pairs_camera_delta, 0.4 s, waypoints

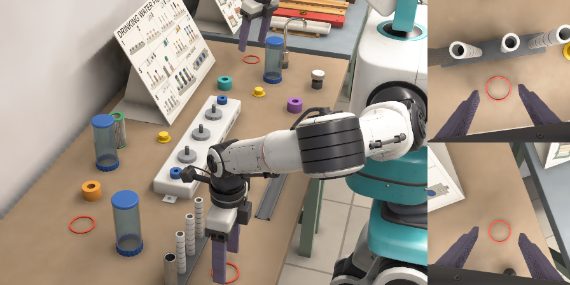R 126 -326 2055, -14 73 67, 73 -38 57, 82. L 25 242 1272, 0 83 56, 31 -54 78, 80. Base. Camera 1807, 0 -83 -56

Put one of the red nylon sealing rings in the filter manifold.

R: position x=-3 y=+19 z=+24 rotation rx=+0.5 ry=+0.9 rz=+1.0 grip=-3 | L: position x=+0 y=+0 z=+0 | base forward=+0 left=+0 turn_left=+0.0
